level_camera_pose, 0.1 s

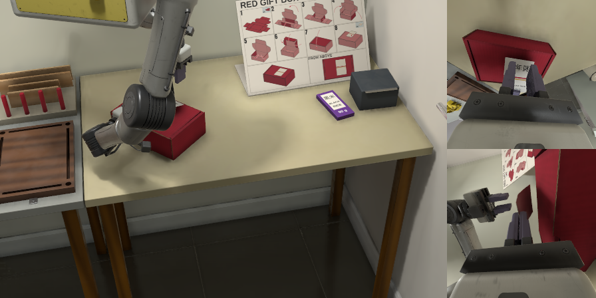R -250 1094 1480, 70 0 71, 0 100 0, 0. L -174 1041 1581, 1 100 0, 81 0 -59, 23. Base. Camera 1216, -2 64 77, 100 3 0
R438774620570500571500600500000 L457760645501600500581500441023 B500500500

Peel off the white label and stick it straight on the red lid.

L457761645
